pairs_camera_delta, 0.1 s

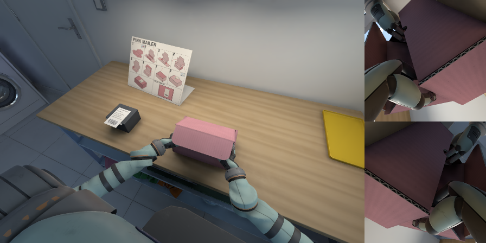R 183 88 583, 49 -61 62, -86 -45 22, 2, tips 12 25 104, 15 39 103, 4 40 104. L -5 33 637, 28 -67 69, -95 -7 31, 0, tips 13 -32 104, 18 -44 104, 3 -45 104. Base. Head 27 46. Camera 1410, -4 -64 -76

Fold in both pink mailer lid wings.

R: position x=+1 y=-3 z=-3 rotation rx=-2.1 ry=+0.2 rz=-2.1 grip=-2 thumb thumb_x=+0 thumb_y=+1 thumb_z=+0 index index_x=+0 index_y=+0 index_z=+0 middle middle_x=+0 middle_y=+0 middle_z=+0 | L: position x=-1 y=-4 z=-1 rotation rx=+0.0 ry=-0.6 rz=+2.4 thumb thumb_x=+0 thumb_y=+0 thumb_z=-1 index index_x=+1 index_y=-1 index_z=+0 middle middle_x=+0 middle_y=-1 middle_z=+0 | base forward=+0 left=+0 turn_left=+0.0
